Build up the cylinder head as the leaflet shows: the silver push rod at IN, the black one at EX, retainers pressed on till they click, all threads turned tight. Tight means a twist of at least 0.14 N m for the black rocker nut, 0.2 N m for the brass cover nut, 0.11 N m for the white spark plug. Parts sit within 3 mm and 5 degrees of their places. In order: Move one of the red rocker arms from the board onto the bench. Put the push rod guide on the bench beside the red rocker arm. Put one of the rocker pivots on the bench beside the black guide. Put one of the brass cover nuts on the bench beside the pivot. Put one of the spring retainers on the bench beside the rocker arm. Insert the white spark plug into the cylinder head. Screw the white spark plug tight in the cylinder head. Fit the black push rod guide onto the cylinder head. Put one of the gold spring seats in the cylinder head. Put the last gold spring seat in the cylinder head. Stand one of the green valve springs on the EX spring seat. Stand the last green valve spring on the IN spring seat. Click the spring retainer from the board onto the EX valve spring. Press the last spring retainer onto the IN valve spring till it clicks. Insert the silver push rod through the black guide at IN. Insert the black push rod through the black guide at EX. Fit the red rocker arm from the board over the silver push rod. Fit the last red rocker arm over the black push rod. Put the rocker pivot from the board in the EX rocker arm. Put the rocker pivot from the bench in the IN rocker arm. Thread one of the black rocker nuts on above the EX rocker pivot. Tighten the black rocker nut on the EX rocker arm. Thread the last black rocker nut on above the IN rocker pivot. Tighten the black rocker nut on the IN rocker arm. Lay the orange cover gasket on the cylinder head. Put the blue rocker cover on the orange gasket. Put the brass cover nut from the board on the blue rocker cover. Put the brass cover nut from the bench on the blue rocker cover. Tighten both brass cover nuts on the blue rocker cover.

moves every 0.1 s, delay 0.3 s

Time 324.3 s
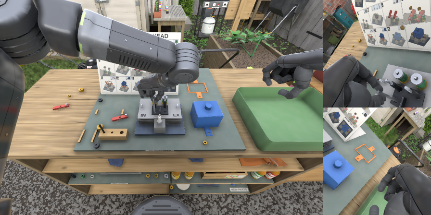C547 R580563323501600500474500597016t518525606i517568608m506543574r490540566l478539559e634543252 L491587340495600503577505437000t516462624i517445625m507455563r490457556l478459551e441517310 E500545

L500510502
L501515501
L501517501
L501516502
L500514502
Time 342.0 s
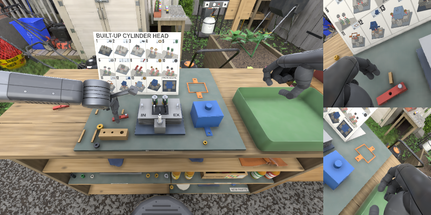C548 R580563323501600500474500597016t518525606i517568608m506543574r490540566l478539559e634543252 L450610343500600500532500405068t515494624i524410625m506412625r490460566l479461559e389535297 E500545

Lt500491500i500512500m500512500
Lt500491500i500511500m500511500
Lt500492500i500505500m500505500
Lt500497500i500504500m500503500
Li500501500
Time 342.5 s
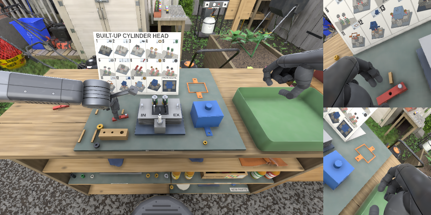C548 R580563323501600500474500597016t518525606i517568608m506543574r490540566l478539559e634543252 L450610343500600500532500405032t515478625i524430625m506431626r490460566l479461559e389535297 E500545

Lt500496499i499504499m500504499r500500499
L499501502t500498500i500501500m500501500r500501500
L499500502t500495499i500503500m500502499r500500499
L499499502t500500501i500499500m500499500r500500501
L499499502t500501500i500499500
L499499502
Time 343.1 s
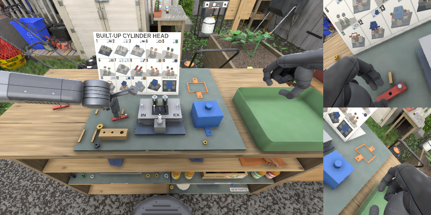C548 R580563323501600500474500597016t518525606i517568608m506543574r490540566l478539559e634543251 L450610343500600500532500405022t515472624i523435625m506435625r490460566l479461559e389535297 E500545

L500499502
L500499502
L499499502
L499499502
L499499502
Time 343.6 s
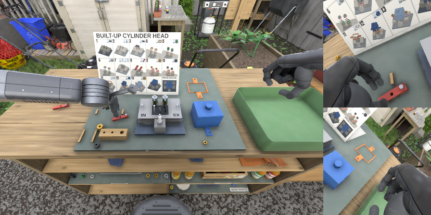C548 R580563323501600500474500597016t518525606i517568608m506543574r490540566l478539559e634543251 L450609343500600500532500405023t515472624i524434625m506435625r490460566l479461559e389535296 E500545

L499499502
L499499502
L499499502
L500499502
L500499502
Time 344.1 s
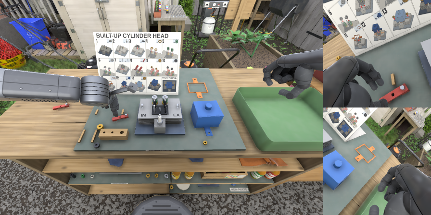C548 R580563323501600500474500597016t518525606i517568608m506543574r490540566l478539559e634543251 L449607343500600500532500405023t515472624i524434625m506435625r490460566l479461559e388534296 E500545

L499499502
L499499502
L499499502
L500499502
L499499502
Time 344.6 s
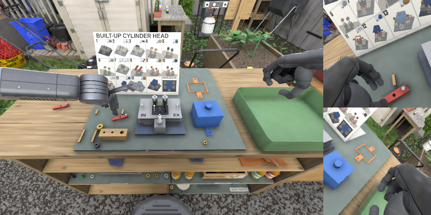C548 R580563323501600500474500597016t518525606i517568608m506543574r490540566l478539559e634543251 L449605343500600500532500405023t515472624i524434625m506435625r490460566l479461559e388533295 E500545

L499501502
L499504502
L500509502
L500513502
L499514502
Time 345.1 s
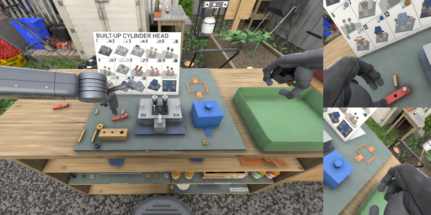C548 R580563323501600500474500597016t518525606i517568608m506543574r490540566l478539559e634543252 L449604343500600500532500405023t515472624i524434625m506435625r490460566l479461559e388533295 E500545

L499512502
L499508502
hold
hold
hold
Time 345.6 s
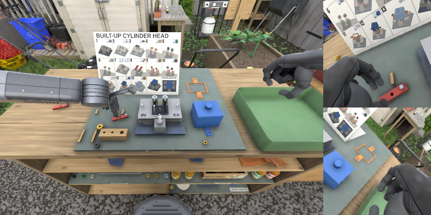C548 R580563323501600500474500597016t518525606i517568608m506543574r490540566l478539559e634543251 L449610343500600500532500405023t515472624i524434625m506435625r490460566l479461559e388536296 E500545

L500506502
L500512502
L500516501e499498498
L500517502e498499498
L500514502
L499511502
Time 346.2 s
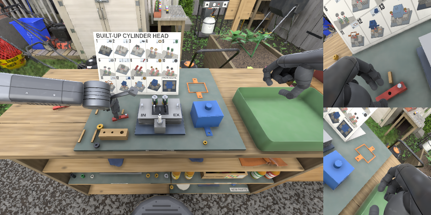C547 R580563323501600500474500597016t518525606i517568608m506543574r490540566l478539559e634543252 L449612343500600500532500405023t515472624i524434625m506435625r490460566l479461559e389537297 E500545

hold
hold
hold
Lt500495500i500504500m500504500
hold
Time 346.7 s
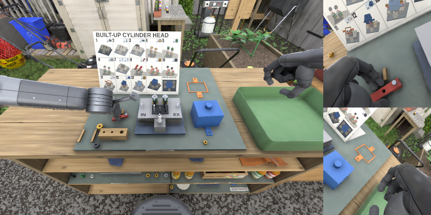C548 R580562323501600500474500597016t518525606i517568608m506543574r490540566l478539559e634543251 L449617343500600500532500405023t515472624i524434625m506435625r490460566l479461559e390538298 E500545

Li500505500m500504500
Lt500496500i500505500m500504500
Lt500496500i500505500m500505500
Lt500499500i500501500m500501500
Lt501493498i499503499m500502499r500500499l500500499
Lt501486495i499505497m499504497r500500497l501500497
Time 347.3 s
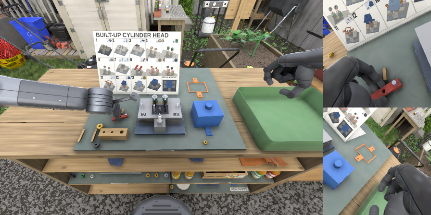C548 R580562323501600500474500597016t518525606i517568608m506543574r490540566l478539559e634543251 L449617343500600500532500405013t515468625i524440626m506439625r490460566l479461559e390538298 E500545

Lt502482494i499508497m499507496
Lt502484494r500500497l501499497
Lt502484495i498509498m500508497r500500497l501499497
L500501501i498509497r500500497
Lr500500497l500500498
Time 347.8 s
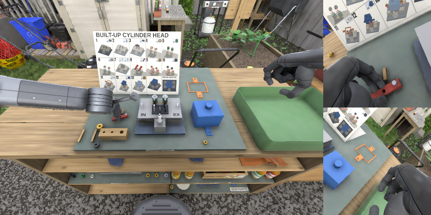C548 R580562323501600500474500597016t518525606i517568608m506543574r490540566l478539559e634543251 L449617343500600500532500405011t515466624i524440625m506440625r490460564l479461557e390538298 E500545

hold
Lr500500497l500500498
hold
hold
L499499502r499499499l500499499
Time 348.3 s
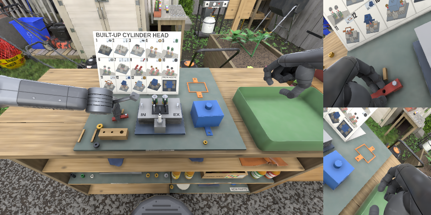C548 R580562323501600500474500597016t518525606i517568608m506543574r490540566l478539559e634543251 L450616343500600500532500405011t515467624i524441625m506440625r491460560l479460553e390538298 E500545

L499494502
L501486503500503500500
L505480503500507500500t501487495m500506498r500499499l500499499
L512475504500516500500
L519473504499525500500e489480483
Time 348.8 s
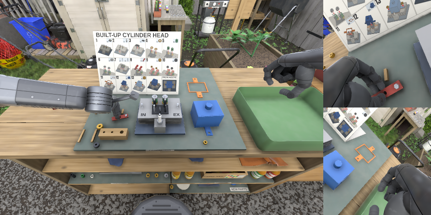C548 R580562323501600500474500597016t518525606i517568608m506543574r490540566l478539559e634543251 L449615343500600500532500405004t515462623i523444624m506443624r490459557l479459552e389538298 E500545

L526474505499534500500r500498499e491481484
L532474507500541499500e494483486
L534476507500544499500e495485488
L533476507500544500500
L532476507499543500500
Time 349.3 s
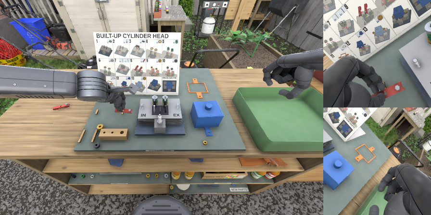C547 R580563324501600500474500597016t518525606i517568608m506543574r490540566l478539559e634544252 L459601344500600500489500401003t515462623i523445624m507443624r490458556l478459551e388531294 E500545

L531477507499541499500
L532477507500542499500e506511510
L531477508500543499500e512517516
L529481508500540499500e518511517
L526487507500535500500e520505515
